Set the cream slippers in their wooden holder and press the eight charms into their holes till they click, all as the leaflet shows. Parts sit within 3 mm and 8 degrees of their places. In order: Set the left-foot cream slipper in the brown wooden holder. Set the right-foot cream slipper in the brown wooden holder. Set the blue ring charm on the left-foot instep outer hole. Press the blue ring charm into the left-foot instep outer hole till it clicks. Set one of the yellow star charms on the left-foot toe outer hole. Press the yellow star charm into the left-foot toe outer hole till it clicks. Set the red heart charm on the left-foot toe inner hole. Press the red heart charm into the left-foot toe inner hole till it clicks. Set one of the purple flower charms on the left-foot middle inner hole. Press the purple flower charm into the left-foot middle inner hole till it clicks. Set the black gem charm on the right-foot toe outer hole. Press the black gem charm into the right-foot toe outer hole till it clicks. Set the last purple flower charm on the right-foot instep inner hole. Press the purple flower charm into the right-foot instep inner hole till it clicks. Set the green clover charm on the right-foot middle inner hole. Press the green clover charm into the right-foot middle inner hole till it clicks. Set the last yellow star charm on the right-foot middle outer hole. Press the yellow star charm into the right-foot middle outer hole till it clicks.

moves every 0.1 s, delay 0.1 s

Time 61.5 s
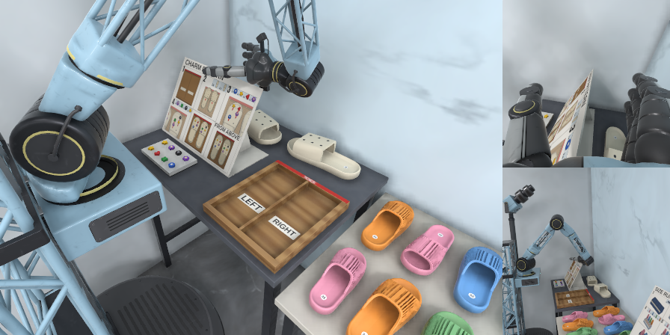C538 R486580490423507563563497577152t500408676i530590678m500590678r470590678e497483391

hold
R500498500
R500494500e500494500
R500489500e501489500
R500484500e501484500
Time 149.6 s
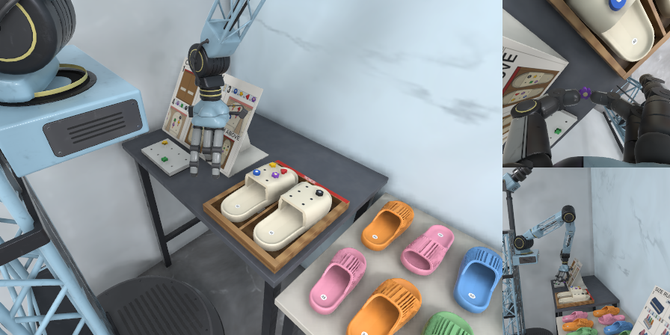C538 R478630428497598481473481405014t500479658i530600674m500517660r470599674e522464395

R539492471498535498500e501486451
R539493472497536498500e500489453
R540494473497536498500e498490456
R539494474498535498500e497491458
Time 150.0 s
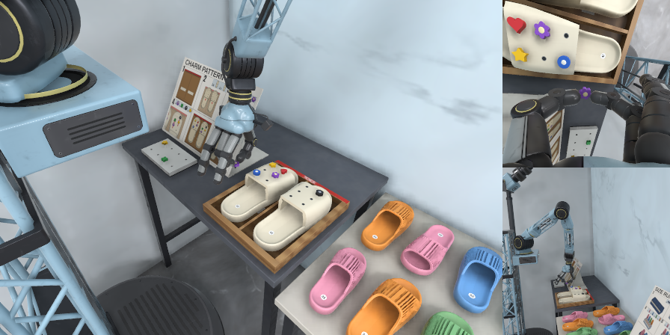C538 R495627416489598482427480434014t500479658i530600674m500517660r470599673e521459374

R539495474498535498500e497493460
R540496475498535498500e496495462
R539496476499535498500e495497464
R538496477499535498500e495498466
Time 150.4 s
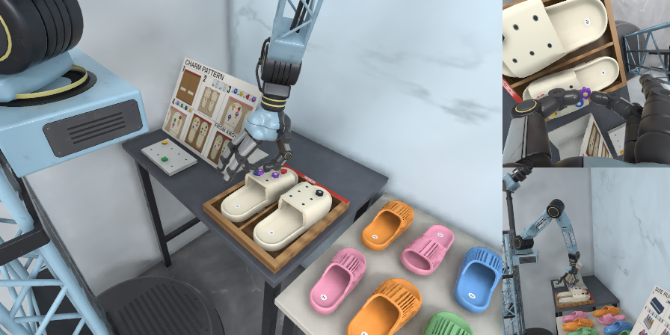C538 R512625405483598487403481482014t500479658i530600674m500517660r470599673e519457357

R537498478499534499500
R534501480500532499500
R526506484500525499500
R518509489500517499500
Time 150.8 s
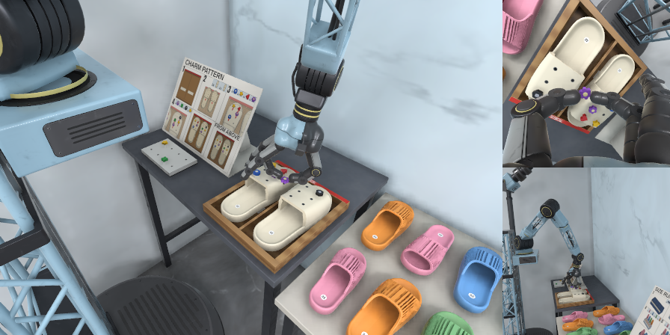C538 R526626396480598495406482528014t500479658i530600674m500517660r470599673e518458345

R509507495500508499500
R502502499
hold
R500500500500500500500
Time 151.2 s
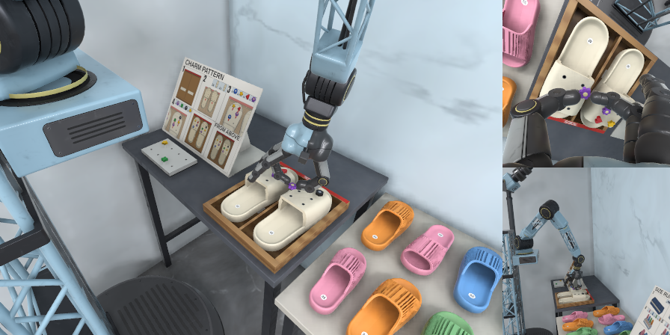C538 R528627395480598496408483535014t500479658i530600674m500517660r470599673e519459344

hold
R500500500500501500500
R500503500499507499500
R501507500498513499500
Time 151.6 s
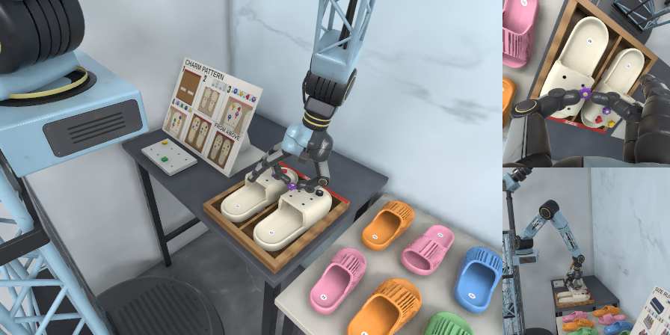C538 R528628394480598497410483540014t500479658i530600674m500517660r470599673e519459344

R501509500499512500500
R501508499499509500500
R500507499500505499500
R499506500500502499500
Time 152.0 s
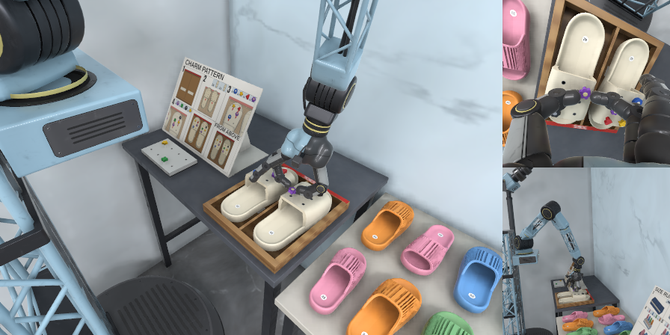C538 R529632394480598498416484552014t500479658i530600674m500517660r470599673e520461346

R499505500
R500503499
R500502499
R499502499
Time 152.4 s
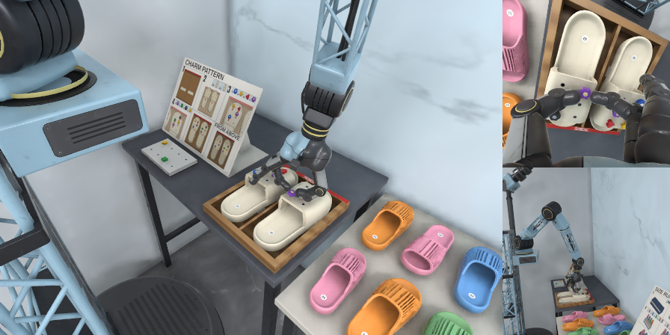C538 R528633394481598498416485553014t500479658i530600674m500517660r470599673e521462347

hold
hold
hold
R500499500t500502499m500498499
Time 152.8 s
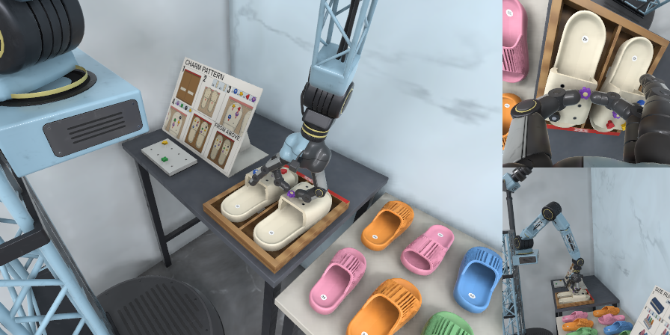C538 R528634394481598498416485553014t500479658i530600674m500516660r470599673e521462347

Rt500500499m500499500
R500499500t500499500m500501500
R500498500
R499495501t500498500m500502500
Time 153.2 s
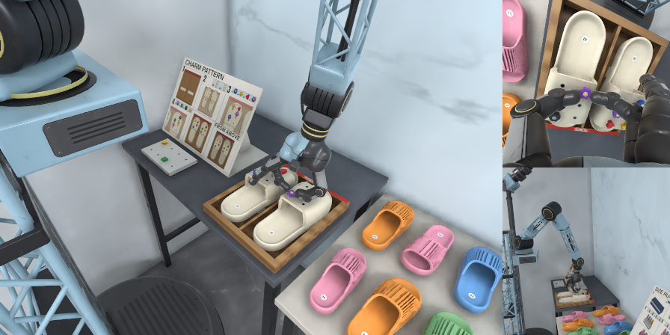C538 R528633394481598498416485553015t500478658i530600674m500517660r470599673e521462347

R497492503t500496500i500510494m500505500r500510494
R492494505i500516490m500506500r500517490
R487497507i500516490r500518489
R489502506i500513490r500514490
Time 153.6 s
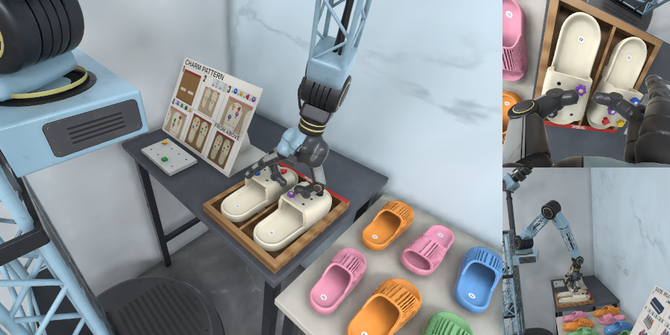C538 R525631396481598498416485553024t500475658i530614665m500522660r470614665e520459349

R495505502i500510492r500509493
R498508500r500506495
R500509499r500504497
R502509499t500500501
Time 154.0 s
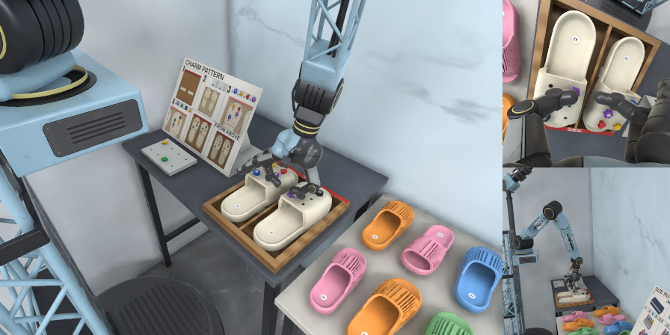C538 R524633396481598498416485553024t500475656i530623658m500523660r470624658e521460351

R502510498500500501500i500501499
R500509499t500498504
R499508500t500496505
Rt500494507
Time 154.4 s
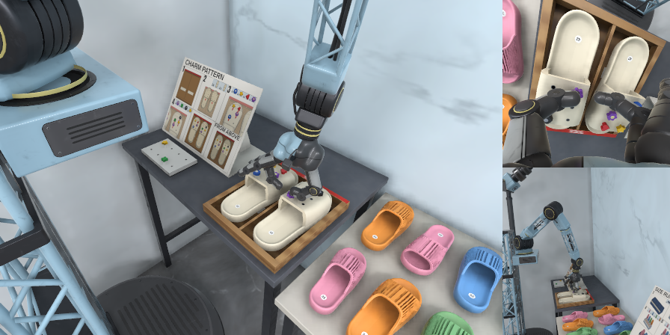C538 R525634396481598497416486553021t500479653i530624657m500523660r470625657e521461352

Rt500493507
R498506501t500492508
R496499502t500491509
R493492504501499502500t500490509
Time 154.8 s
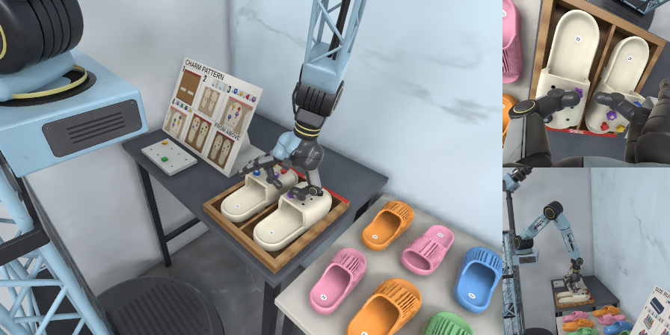C538 R524634396482598497416486553023t500476656i530624657m500523660r470625657e521460352

R491486506501496501500t500492507
R488483507501490501500t500495504
R479485513501479501500t500502498
R469491520501469502500t500505495
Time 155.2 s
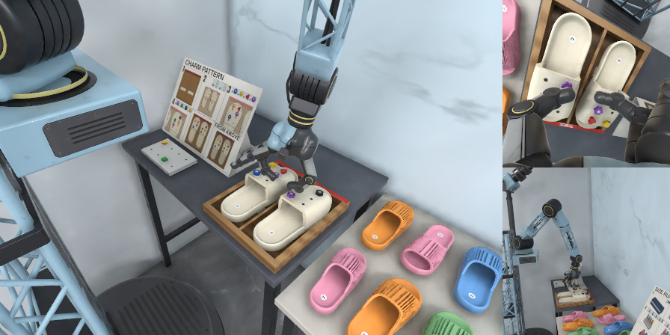C538 R518627400481598496409484537031t500469663i530624657m500523660r470625657e518455353

R463497525501464502500
R459501526502462502500e505504531
R457503526502461503500
R456504527503462504500
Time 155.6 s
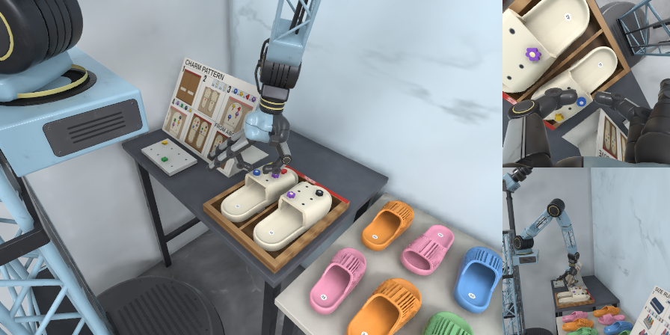C538 R501627411483598488404481481026t500474658i530624657m500523660r470625657e520456367

R454505529503462504500
R452506529503462504500
R451506529504462504500
R450507529504462505500e502519546
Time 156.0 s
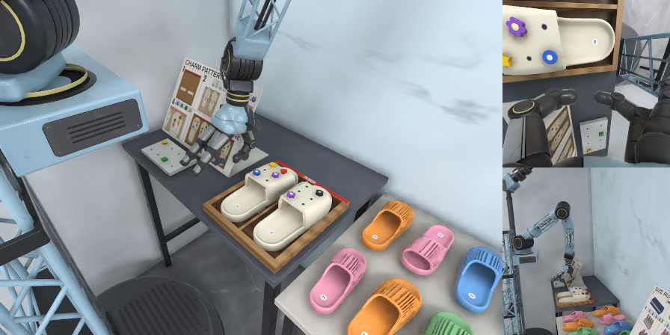C538 R481630424486598484432478430026t500474658i530624657m500523660r470625657e521461387

R449508530504461505500e500523550
R450510530503462505500e497524555
R450511530503462504500e492524559
R450511529503462504500
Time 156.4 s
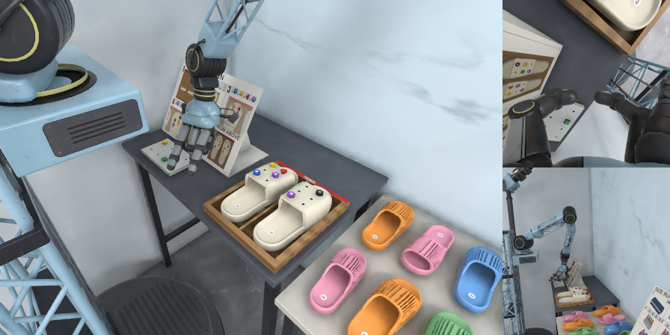C538 R459634437490598481485480403026t500474658i530624657m500523660r470625657e520471411

R451511528503462504500
R453512528503462503500
R455513527502462503500e473523558
R459514524502465502500e471523553
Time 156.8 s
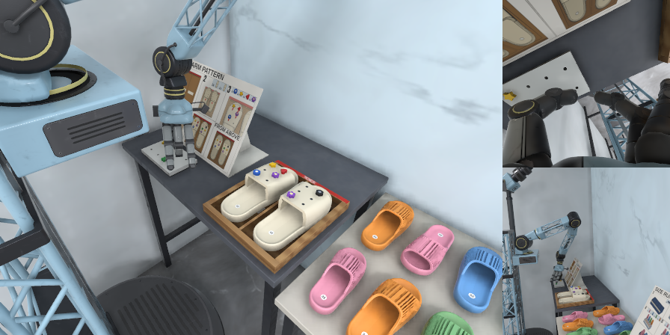C538 R438639450496598480543484411026t500474658i530624657m500523660r470625657e510481438

R469516518502473501500e473521543
R479516512501482500500e481519530
R490510505500491500500e491512515
R497503501
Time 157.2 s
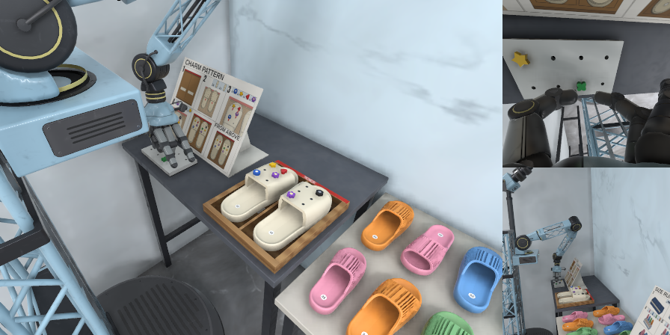C538 R429645455501598481568485428026t500474658i530624657m500523660r470625657e501489452

hold
hold
R500504501501500501500
R499509501
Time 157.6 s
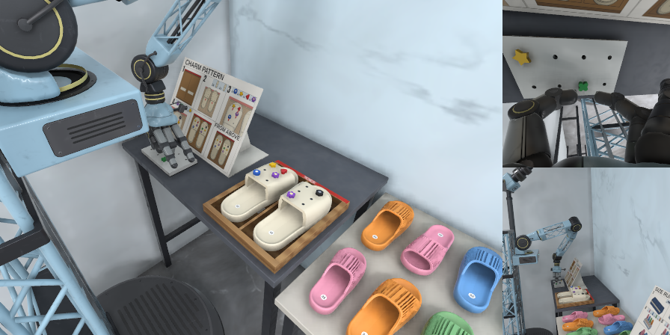C538 R429646455501598481568486428026t500474658i530624657m500523660r470625657e502490452

R499511501501500501500
R500510501
R500508500
R500505499
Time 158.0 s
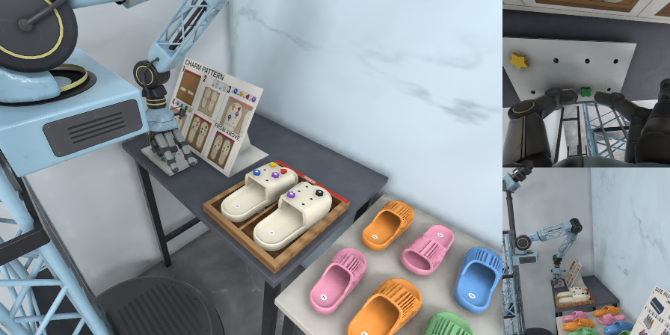C538 R428650456500598482568487428026t500474658i530624657m500523660r470625657e502494453

R500502500
hold
R500500500
hold
Rm500499500
Rt500504500m500495500
Rt500507500
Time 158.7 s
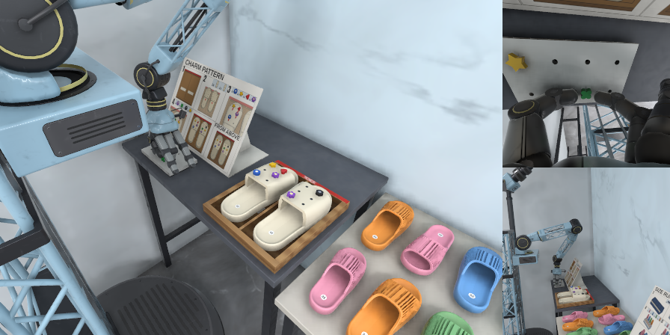C538 R428651456500598482568487428024t500474658i530624657m500522660r470625657e502495454

Rt500506500m500495500
Rm500495500
Rt500503500m500495500
Rt500503500
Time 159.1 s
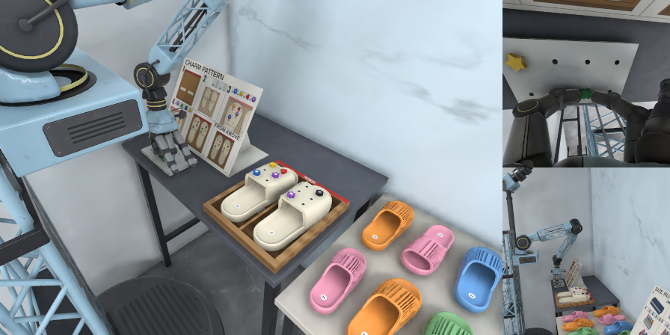C538 R428651456500598482568487428012t500480658i530624657m500516660r470625657e502495454

Rt500499499m500499500
Rt500500498i500498502m500497498r500499501
Rt500501498i500493506m500495497r500494505
Ri500493506m500496498r500492507
R500497500t500503499i500492506m500495498r500492507
